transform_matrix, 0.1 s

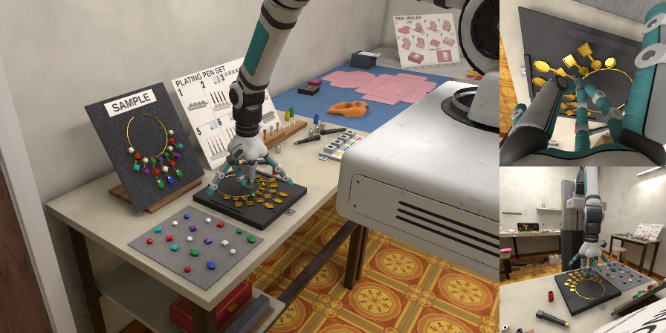R 622 -185 801, -1 0 -100, 80 -60 -1, 6, tips 0 -11 147, 108 -35 134, 7 8 149, -7 8 148, -107 -35 134. Base. Camera -2 551 1371, 57 -68 -47, -77 -64 0
matrix: 0.596 0.803 -0.006 0.622 0.803 -0.596 0.002 -0.185 -0.002 -0.006 -1.000 0.801; gripper: 0.006; thumb: 0.000 -0.011 0.147; index: 0.108 -0.035 0.134; middle: 0.007 0.008 0.149; ring: -0.007 0.008 0.148; little: -0.107 -0.035 0.134
base: 0.000 0.000 0.000

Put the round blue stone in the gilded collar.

matrix: 0.596 0.803 -0.006 0.638 0.803 -0.596 0.002 -0.151 -0.002 -0.006 -1.000 0.800; gripper: 0.027; thumb: 0.000 -0.020 0.147; index: 0.113 -0.037 0.129; middle: 0.014 0.019 0.149; ring: -0.013 0.017 0.147; little: -0.113 -0.036 0.129
